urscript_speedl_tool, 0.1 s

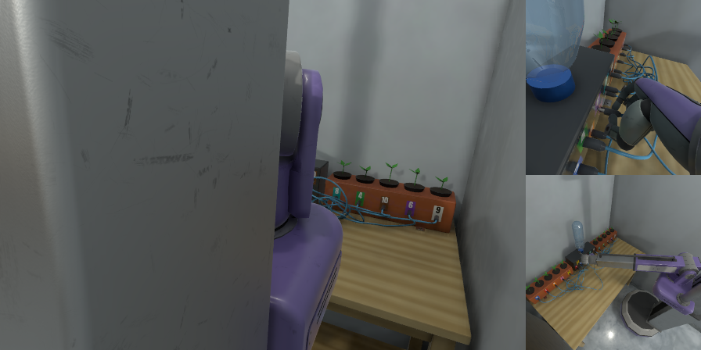R 73 366 1132, 21 89 39, 85 3 -52, 0, tips 16 36 105, 20 57 103, 7 33 70, -8 28 63, -17 31 55. Base. Camera 444, 1 30 96, 100 -5 0

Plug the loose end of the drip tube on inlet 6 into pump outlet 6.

speedl(in_tool([0.025, -0.002, 0.012, 0.00, 0.00, 0.00]), a=5)
rq_move(255)
set_thumb([0.000, 0.000, 0.000])
set_index([0.000, 0.000, 0.000])
set_middle([0.000, 0.000, 0.000])
set_ring([0.000, 0.000, 0.000])
set_little([0.000, 0.000, 0.000])
set_base([0.000, 0.000, 0.00])
